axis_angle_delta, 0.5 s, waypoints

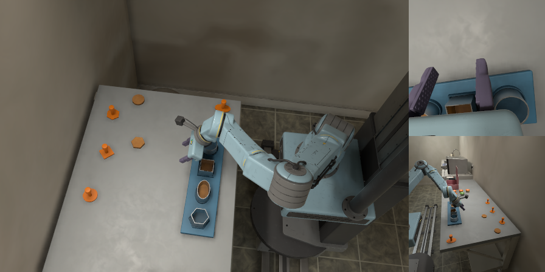R 549 47 87, 58 -4 -82, -4 -100 2, 55. Base. Camera 498 733 1276, -1 -52 -85, -99 -8 6

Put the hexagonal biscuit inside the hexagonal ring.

position: 16.6 -6.1 -2.5; rotation: -0.01 -0.07 1.00 1.6
